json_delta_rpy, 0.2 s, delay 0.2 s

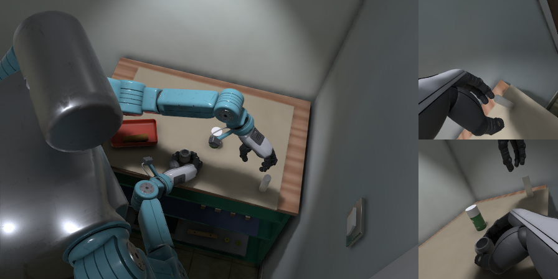R 445 130 29, 47 78 -41, 86 -52 0, 27, tips 15 26 124, 20 67 125, 5 69 125. L 577 -34 138, 7 2 -100, -59 81 -3, 39, tips 15 -19 125, 24 -74 125, 6 -74 125. Base. Camera 56 -473 1201, 34 44 -83, 87 -49 10

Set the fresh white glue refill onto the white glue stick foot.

{"right": {"grip": 0.13}, "left": {"position": {"x": 7.1, "y": -8.3, "z": -7.4}, "rotation": {"roll": -0.2, "pitch": 1.1, "yaw": 2.3}, "grip": 0.42}}
